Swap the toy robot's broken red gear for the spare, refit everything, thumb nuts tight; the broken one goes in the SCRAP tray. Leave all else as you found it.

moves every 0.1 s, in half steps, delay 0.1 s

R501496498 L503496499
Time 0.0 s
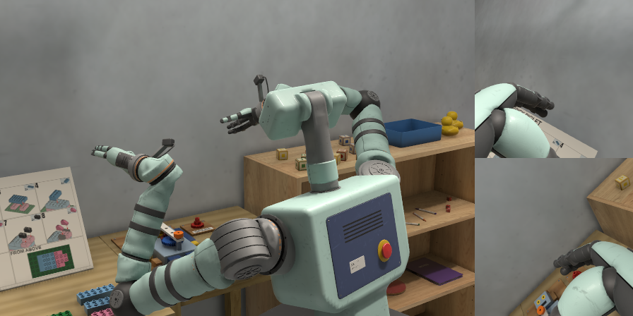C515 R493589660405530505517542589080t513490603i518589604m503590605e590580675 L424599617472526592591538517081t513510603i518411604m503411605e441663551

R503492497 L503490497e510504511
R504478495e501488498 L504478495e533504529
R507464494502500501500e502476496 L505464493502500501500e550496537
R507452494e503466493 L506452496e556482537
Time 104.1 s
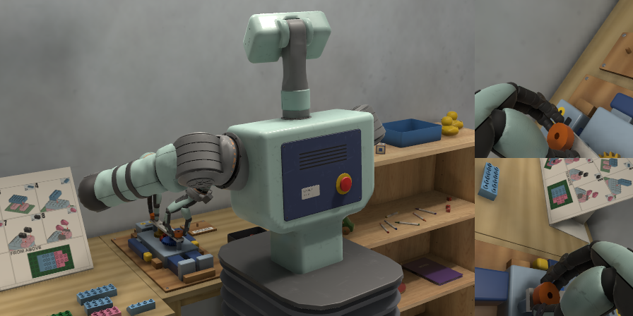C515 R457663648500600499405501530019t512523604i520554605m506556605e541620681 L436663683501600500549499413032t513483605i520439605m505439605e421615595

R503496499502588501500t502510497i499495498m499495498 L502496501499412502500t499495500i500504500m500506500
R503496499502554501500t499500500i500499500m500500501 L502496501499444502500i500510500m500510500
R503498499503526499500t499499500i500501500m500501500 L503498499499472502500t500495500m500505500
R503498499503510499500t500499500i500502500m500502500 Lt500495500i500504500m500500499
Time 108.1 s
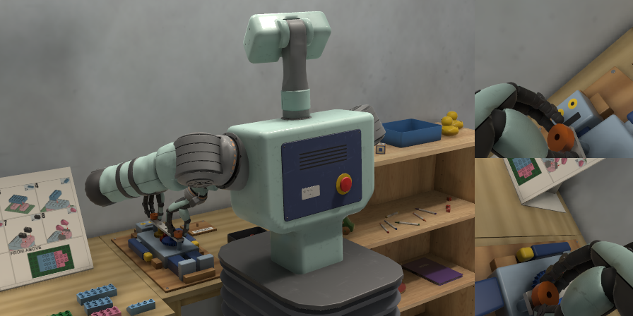C515 R457663648500600499422501562018t511523604i521554606m505554605e534619678 L436663684501600501578500437032t513483604i520438605m505439606e424614601

R503496499502528501500t499499500i500501500m501501500 L501496498498472504500t500490500
R503496499502506501500t500499500i500502500m500502500 L503496497497494501500t500497500i500505500
R503496499503490499500t500499500i500502500m500502500 L503498499497510501500i500501499
R503496499503474499500t500498500i500503500m500503500 L501498498500528500500t501491497i499505498m499506498
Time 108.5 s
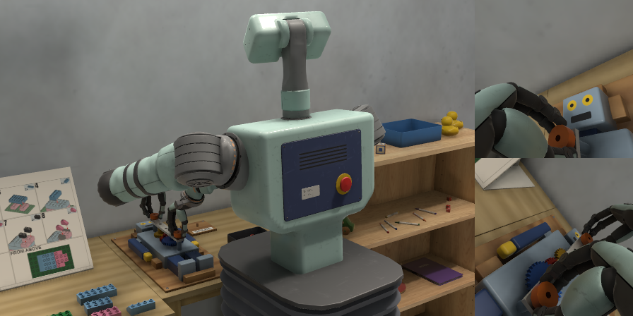C515 R457663648500600500433500574023t510521604i521556606m506556605e533619676 L436663684500600500587500452023t513479605i520445606m506442605e426614603

R503498499500450500500t501494500i500506500m500506500 L501498498500550500500t502482495i499508497m499509497
R503498499498422499500t502496500i499505499m500504500 L503498499500578500500t502480493i499510497m499510496
R503498499498402499500t502498500m500503500 L503496499500600500500t501480494m500509497
R502496501500396500500t502500500 L501496498500606500500
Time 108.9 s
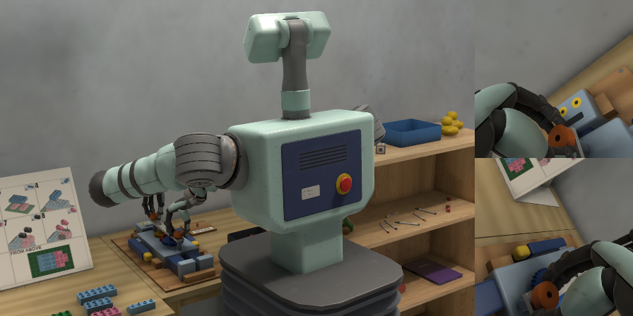C515 R457664648501600500407501537032t511516605i521561605m506561605e541615684 L436663683500600500557499417020t514478604i520445605m505444605e419612594

R502496501499394502500 L501498498500608500500
R502498501497394501500 L501498498501608498500
R501496503497396501500 L500498500501606498500
R499494502497396501500 L498496499500604500500
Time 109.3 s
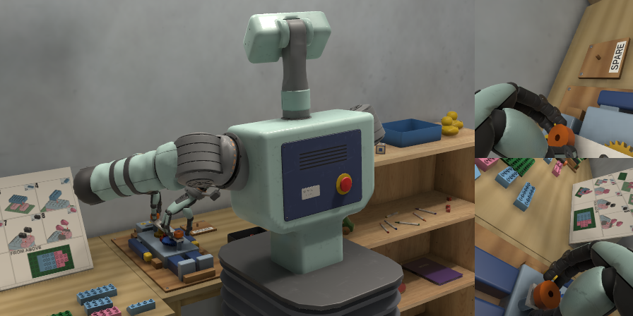C515 R458664648501600501409501459032t512517605i520562605m506562605e543607689 L436663683500600499479499402020t513477604i520445605m506444605e415608591

R500494500497396501500 L500496500501606498500
R501494498497396501500 L502496501501608498500
R502496496499410502500t500506500i500496500m500495500 L504496502501592498500t500489497i499506498m500505498
R502496496500440500500t500511500i500490500m500489500 L504496500501560498500t500499500i500501500m500501500
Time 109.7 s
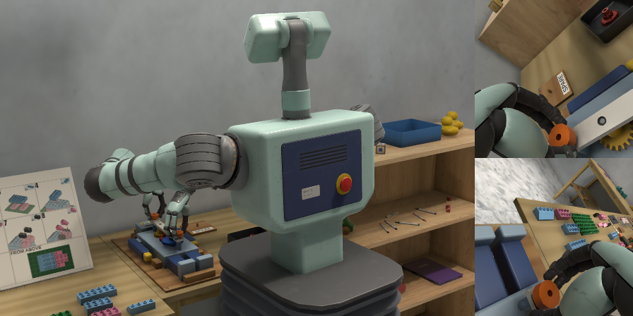C515 R457663648500600500463500407032t512517605i520562605m506562605e533610681 L435663683499600500416499446020t514478604i520445605m506445605e424610603

R503496499500472500500t500503499i499499500m500499499 L505496498501528498500t499501500i500499500m500499500
R503496497500496500500t501508498i499498500m500498499 L505496498500506500500t499501500i500498500m500498500
R503498497502512501500t501515495i499497498m499496497 L505496498499490502500t499501500i500498500m500497500
R503496499502528501500t502520494i499493498m499493497 L504496500500474500500t499502500i500497500m500497500
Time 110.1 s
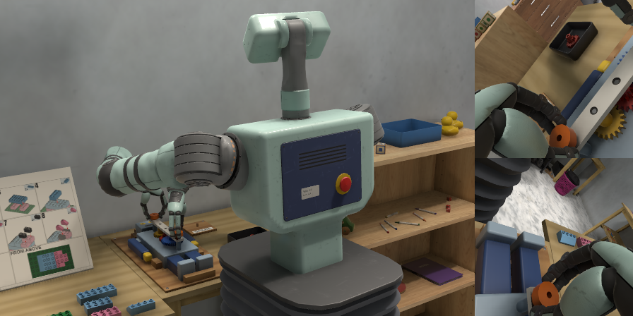C515 R457663648500600500480500402023t513521604i520558605m506557605e531610680 L436663683500600500408500461025t514480605i521444605m506443605e426610606

R503496499500550500500t501516495i499495498 L503496499500450500500t499503500i500496500m500496500
R503496499500578500500t501510498i499497500m500496499 L502498496499420502500t500503499
R503496499500596500500t500510497 L502498496499402502500e456482440
R503496499500600500500t501512496i499495499m500495498 L502496496502398501500t500501500
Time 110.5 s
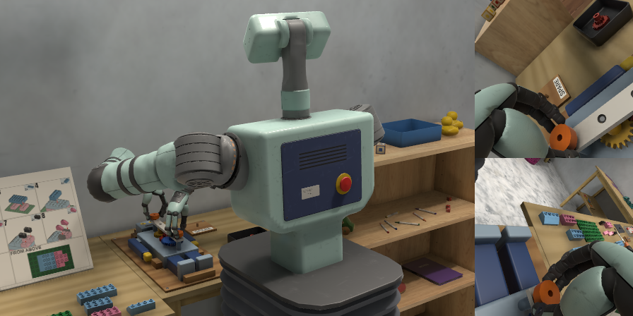C515 R457663648501600501438501422021t513524604i520557605m505557604e540607687 L436664683499600499436498423031t514483604i521440605m506439605e417608594

R503498499500600500500t501515495i499494498m500493497 L503496499503400499500t499499500
R503498499500600500500t501516495i499493498m500492497 L504498500501400498500i500499500
R501496498499600502500t502517495i499491498m500490497e498530488 L502498501501398498500
R500496500499602502500 L502494501502396501500
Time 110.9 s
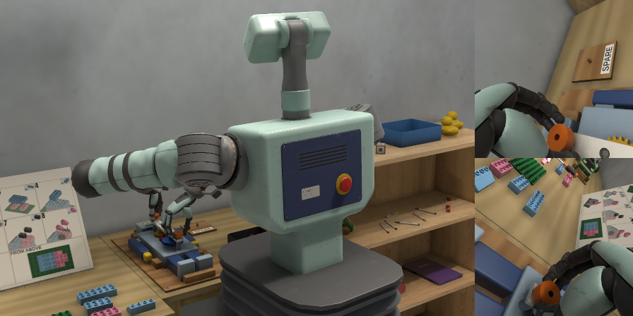C515 R458664648501600500401501485020t512524604i519557605m505557604e542606689 L436664683500600498506498400032t513483604i521439605m506439605e415605592

R500496500502606501500 L502494501501394503500
R502496501502606501500i499492498 L500496500501392503500
R502496501502596501500t501512497i500495499m500494498 L500496500501402503500t500497500i499503500m500504500
R502496501503566499500t500503500i500499500m500498500 L500496500499434502500t500491500i499509500m500509500
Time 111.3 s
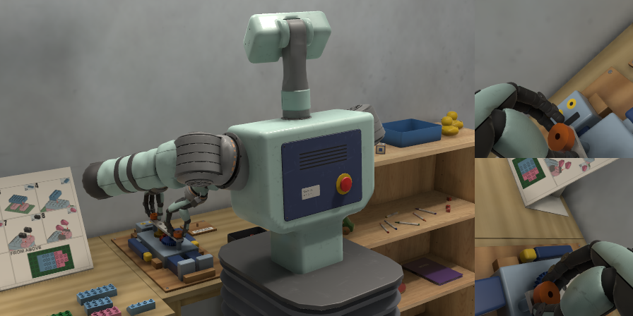C515 R457663648500600499419500559020t512524604i520556605m506557605e534614680 L436663683501600500575499434032t513483604i521438605m506439605e422610602

R502496501503534499500t500499500i500501500m500501500 L503496499499466502500t500498500i499501500m500501500
R502496501501510498500t500499500i499502500m500502500 Lt501492499i500503500m499503499
R503498499500492500500t501499500i499503500m500502500 L503498497499508502500t501487496i499505498m499505497
R503498499500476500500t501499500i500503500m500503500 L503498499497526501500t502483495i499508498m499508497
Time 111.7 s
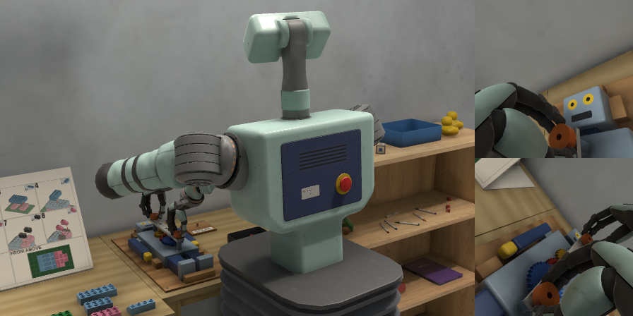C515 R457663648500600500434500575024t512521605i519557605m506558605e532615678 L436663683500600501588500452023t513478604i520442605m505442605e424610604

R503498499500456500500t501498499i500503500m500502500 L503496499498544499500t501485495
R502498501500428500500t500498499i500501500e536476542 L501496498500572500500t501483495i499510497m500510497
R502498501500406500500 L503498499500596500500t500484495
R504496500500396500500t500498500 L503498499500606500500t500485496i499509498m500509498
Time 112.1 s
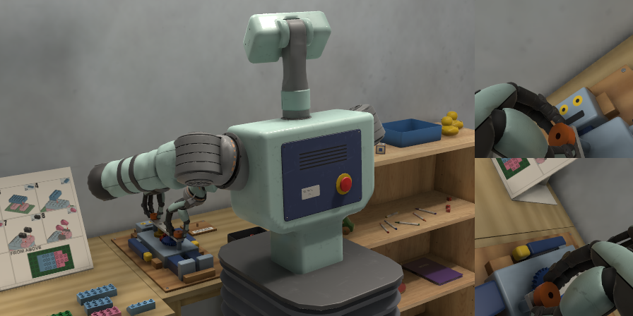C515 R457664648501600500409501541028t513519604i519560605m506560605e539611685 L436663683500600499560500420020t513476604i520443605m505443605e418608596

R504496500500394500500i501501500m500501500 L503498499501606498500t500483495i499509498m500509497
R504496502498398499500t500498501 L503498499499604497500
R501496503497400501500 L501498498500602500500
R499496502499402502500i500501500 L500498500500600500500
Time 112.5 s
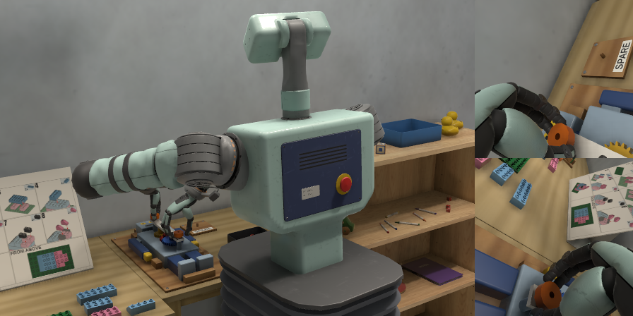C515 R458664648502600501407502464031t512517604i520561605m506561605e542603690 L436663683500600499484499401020t512476604i520444605m504443605e414605591

R500494500499402502500 L502496501500600500500
R501494498498398499500 L503496499501604498500
R503496499497400501500t500504500i500498500m500498500 L504498500501602498500t500487496i499506498m501506498
R503496497497428501500t500506500i500492500m500492500 L504496500503574499500t500495499i500502500m500502500
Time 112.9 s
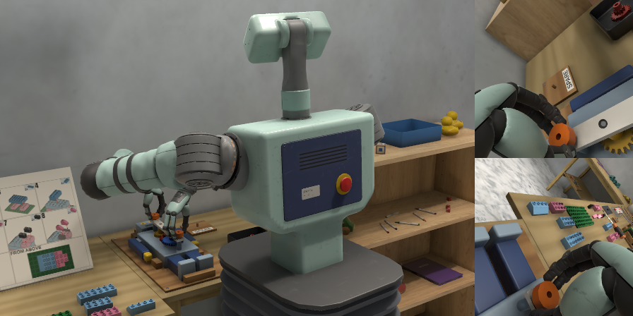C515 R457663648500600501456501410032t512517605i520561605m506561605e533607683 L436663683500600499420500440020t513476604i520444605m504444605e423609602

R503496497500460500500i500490500m500490500 L505496498500542500500t499500500i500499500m500499500
R503496497500482500500t500505500i500495500m500495500 L505496498499518502500t499501500i500499500m499499500
Rt500504499i500499500m499500500 Lt499501500i500498500m500498500
Rt501513496i499497498m499498498 L505498498499502502500t499502500i500497500m500497500
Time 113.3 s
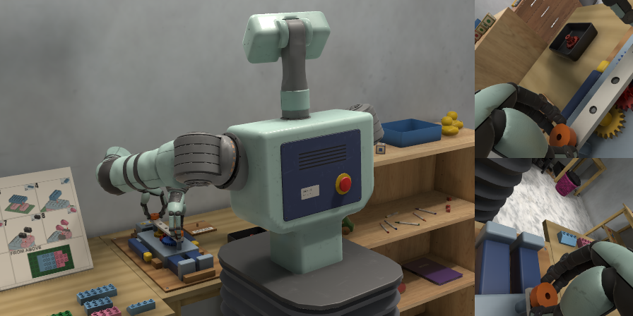C515 R457663648500600499483499401022t513520605i520555606m506555606e529608679 L436663684501600501407501464023t514479604i521443605m504443605e426608607

Rt502520494i499493498m499493497 Lt499503500i500497500m500496500
Rt502522493i499492497m500492496 Lm500498500
Ri499491497m500491496 Lt499502499
R503496499502506501500 L502496496500494500500t500500499
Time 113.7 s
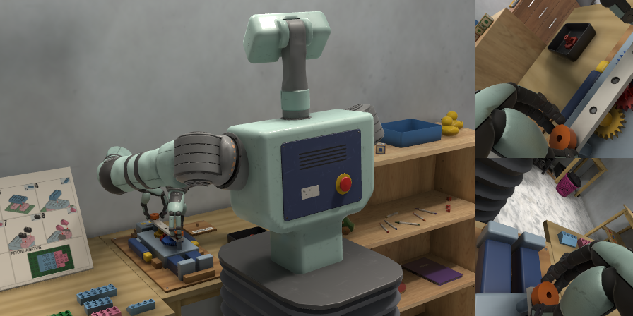C515 R457663648500600499483499401020t513523604i520555605m505555605e529608679 L436663684500600500407500465029t513482605i521440605m504439605e427608607

R503496499502526501500 L502496496500474500500t500501500
R503496499500550500500 L503496497499450502500i500499500m501499500
R503496499500576500500 L501496498499424502500
R504498500500596500500 L501496498500404500500e456480440
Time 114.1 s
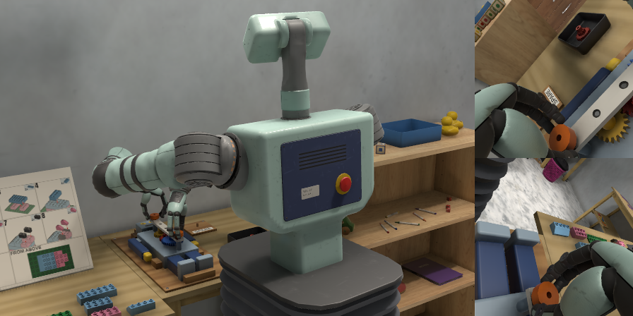C515 R457663648500600500457501410019t513523604i521554605m505555605e536607685 L436663684499600499420499440031t513483604i521439605m505439605e420609598

R504498500500600500500 L503498497500400500500
R504498500500596500500e515462520 L503498497502404501500
R505498498500594500500e510498507 L505498498503404499500e492498488
R503498497500596500500 L504496500501402498500
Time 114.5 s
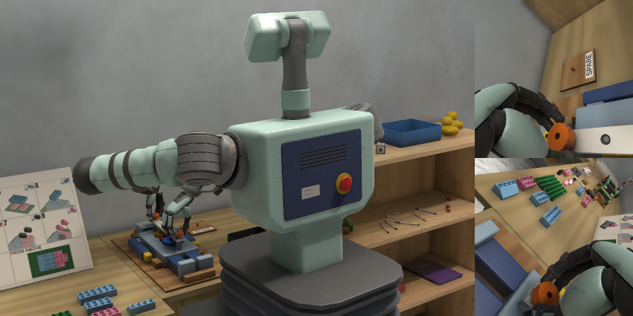C515 R457664648501600500407501462019t512523604i521554605m505556605e541601690 L436663683499600499481499402032t513483604i521439605m505439605e414603591

R501496498499602502500 L502496501500398500500
R502496501501606503500 L500494500501396503500
R502496501502606501500 L500496500501394503500
R500496500502602501500t502516495i498493498m500492497 L500496500501396503500t500498500i499502500m500502500
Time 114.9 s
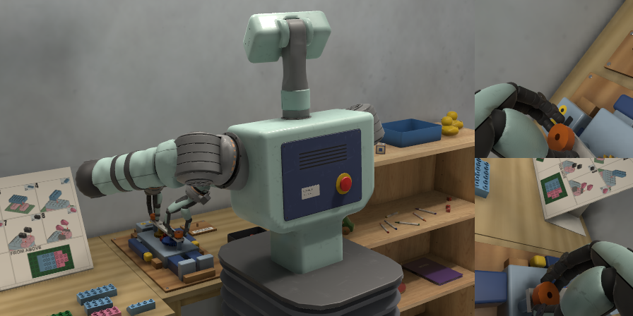C515 R457664648500600499407501538019t512523604i521554605m505556605e536609684 L436663683501600500555499416032t513483604i521439605m505439605e419608598

R500496500504574500500t501506498i499497499m500497499 L502496501499424502500t500492500i499507500m500508500
R503496499504542500500t500499500i500501500m500501500 L503496499499458502500t500498500i500502500m500501500
R503496499t500499500 Lt500492499i500503500m500503499
R503496499500498500500t500499500i500502500m500502500 L503496499499502502500t501486496i499506498m500506497
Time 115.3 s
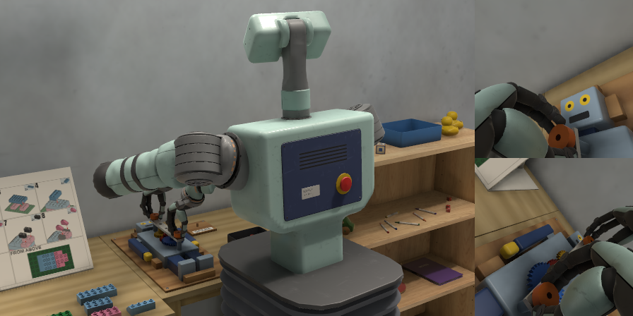C515 R457664648500600500435500576022t512521604i521556605m506557605e530611678 L436663683501600501587500451024t513479604i520443605m505442605e424610604

R503496499500480500500t500498500i500502500m500502500 L503496499499520502500t502480494i499509498m500509497
R503498499501462498500t500497500i500504500m500504500 L501498498499536502500t501485495i499507498m500507498
R503498499501434498500m500503500e534482537 L501496498498564499500t501484495i499508498m500508497
R503498499500408500500t501497500 L501496498498590499500t500482494m500509497
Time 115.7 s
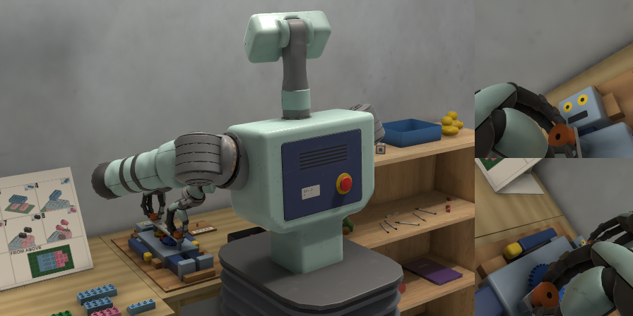C515 R457664648501600500420501560028t511519604i521559605m506560605e534609683 L436663683500600500575500434020t514476604i520444605m505443605e420609599

R502496501499394502500i500502500 L501498498500602500500i499508498
R504498500498390499500t501499500i499501500 L503498499500606500500
R504498500498396499500e508444523 L503498499501600498500
R501494503497406501500 L501498498501592498500
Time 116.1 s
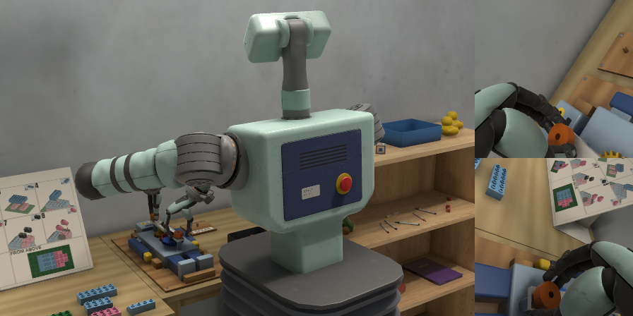C515 R458664648502600501401502485031t512517604i520561605m506561605e541601690 L436663683499600499508499400019t513476604i520445605m506444605e414605591

R498494504499408502500i500501500e491494496 L500496500500590500500
R499494502499402502500 L500496500500594500500
R500496500498396499500 L502498501501600498500
R502496496498392499500 L502498501501604498500
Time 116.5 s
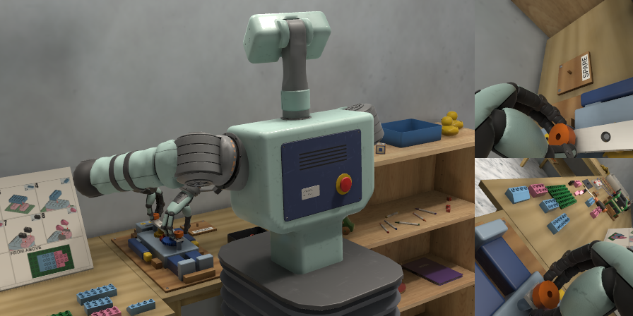C515 R457664648501600501436502423032t512517604i520562605m506561605e536604686 L436663683499600499442499418019t514476604i520445605m506444605e418607596

R502496496497408501500t500505500i500496500m500496500 L504496500501590498500t499490497i499504499m500504499
R503496497497440501500t500510500i500491500m500490500 L504496500501558498500t499499500i500501500m500501500
R505496498500472500500t500503500i500500501m500499500 L506496501500530500500t499501500i500499500m500499500
R504496500502494501500t501508498i499498499m500498499 L507496499497508501500t499501500i500499500m500498500
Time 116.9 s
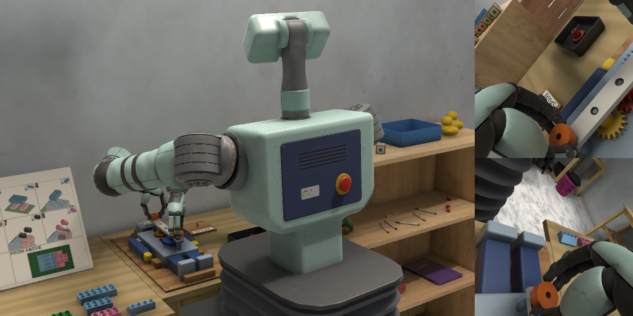C515 R457663648500600499488499401023t512521605i520557605m506556605e528607678 L435663684501600501408501461021t515478604i520444605m506444605e426608607

R503496499502512501500t502515496i499496499m499496498 L505496498497488501500t499501500i500498500m500497500
R503496499500528500500t502519494i499493498m499493497 L503498497499472502500t499501500i500497500m500496500
R503496497500552500500 L503498497499452502500t499502500i500497500
R503498497500582500500t502518494i499491498m500491497e548484545 L503498497500422500500t499502499e459492443
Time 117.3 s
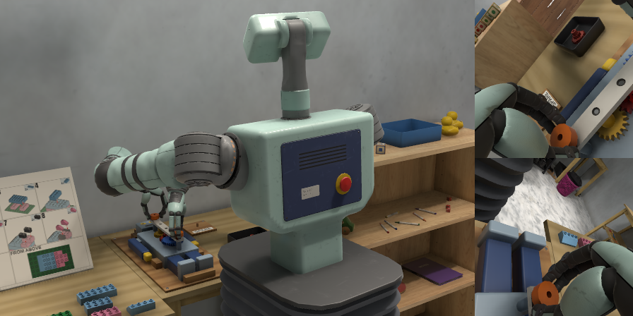C515 R457664648500600500474500403020t512524604i520557605m505556604e532607682 L436664684500600500414500449026t515480604i520442605m506440605e422609601

R503498499502598501500 L503496497500406500500
R504496500502596501500m500492498 L503496497500406500500
R504498500500592500500e513454521 L503496497502412501500t499501500i500499500
R503498497497590501500e509488508 L503496499501414498500e492496488
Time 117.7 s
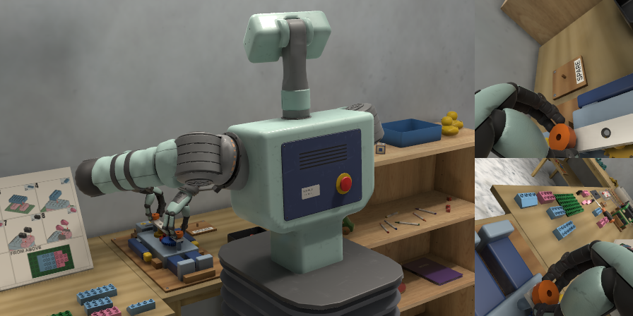C515 R457664648501600501418502443019t511524604i520557605m505556604e539596690 L436663683499600499465499406029t514482604i520440605m506439605e414602592

R503498499497590501500 L503498499501412498500t499501501i500499500
R503498499500594500500 L502496501502406501500i500499500m500499500e514526513
R501498498502604501500t505518494 L502494501502400501500
R500496500502610501500 L502496501501396503500
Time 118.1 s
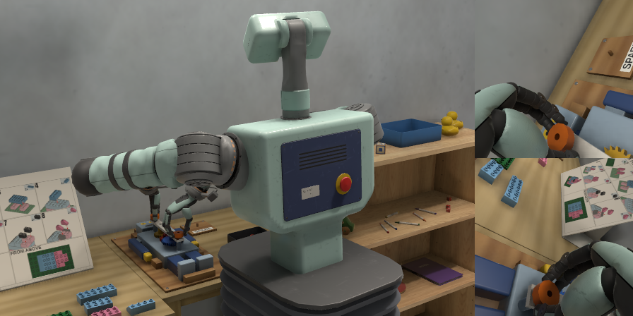C515 R458664648501600499400501510019t511524604i520557605m505556605e538602688 L436663683501600499532499405031t513483604i520439605m506439605e416606594

R500496500502610501500t505517495 L500496500499394502500t499499500
R500496500503588499500t502508498i499496499m500496499 L500496500499414502500t500495500i500506500m500506500
R500496500503552499500t499500500i500500499m500501500 L503498499499448502500i500510500m500511500
R500496500503522499500t499499500i500501500 L503496499499478502500t500495500i500507500
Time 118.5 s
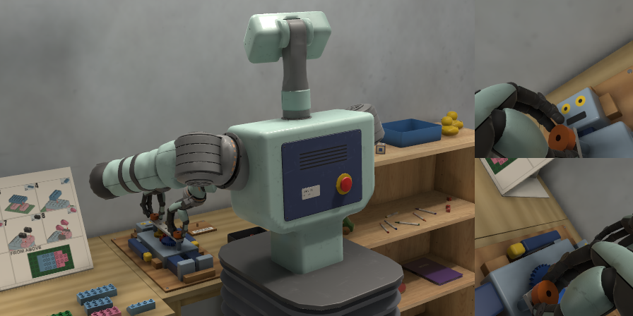C515 R457664648500600499430501572020t512523604i520557605m505555605e529607679 L436663684501600500584500446027t513480605i520441605m506441605e424610604

R502496501503504499500t499499499i500502500m500502500 L501496498499498502500t499500500i500505500m499500500
R503498499503486499500t500499499i500503500m500503500 L503498497499514502500t500494499i499501500m499502499
R503498499502468501500t500498499i500504500m500504500 L503498497500530500500t501486496i499505498m499505497
R502498501500444500500t500498500i500502500e532488531 L503498499498554499500t502479493i498509497m500510496e474488469
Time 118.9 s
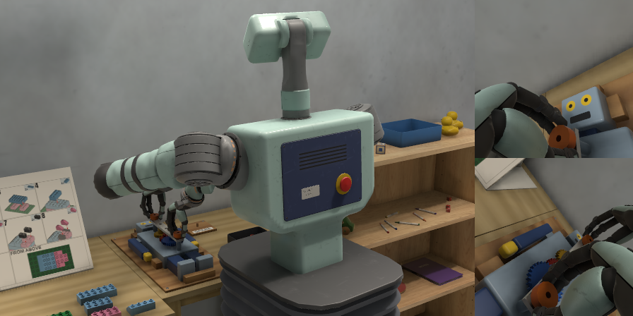C515 R457664648500600500429500570025t511521604i520559605m505558605e530607681 L436663683500600500583500444022t513479605i520445606m505444605e423610602

R503498499500414500500 L503498499498584499500
R503496499500396500500t501498500 L501496498500600500500t501480494i499511497m500510497
R504496500498390499500t501498500i500501500m500501500 L501496498500604500500m499510496
R504496500498396499500t501498501 L501498498500600500500t500481494
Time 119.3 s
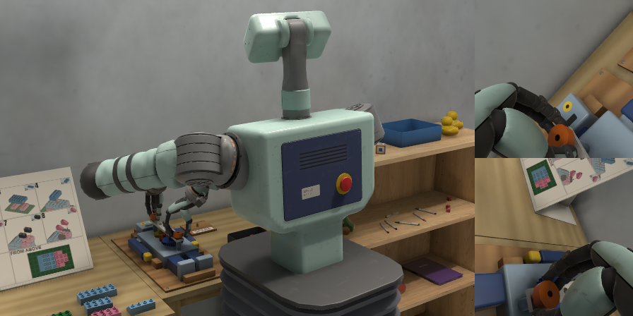C515 R457664648501600501401501512029t511518604i520561605m505560605e539601689 L436664683500600499534499406020t514477604i520446605m506444605e415606593

R502496501497408501500t501499501e494444508 L501498498501590498500i498510497
R499496502499416502500 L500496500501584498500
R498494504500412500500e491526490 L498496499500586500500
R499496502500404500500 L499496502501592498500
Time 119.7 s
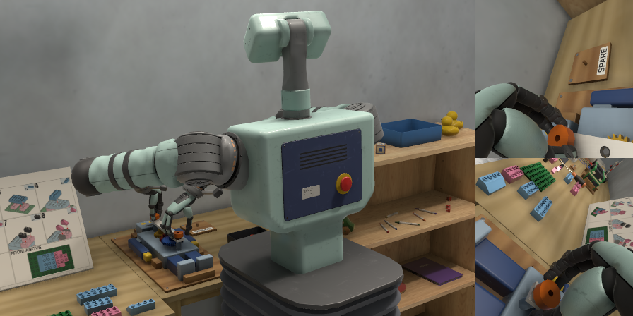C515 R457664648501600502416502445032t512517604i520562605m505561605e538597689 L436664683499600499466499406019t514477604i520446605m505445605e415605592

R501496498497396501500 L502496501501600498500
R503496497497394501500t501502500m500499500 L502496501501602498500t500483494i499508497m500508497
R503496497497420501500t501505500i500494500m500494500 L504496502501578498500t499493498i499503499m500503499
R503496497500454500500i500490500m500490500 L506496501501546498500t499500500i500499500m500499500
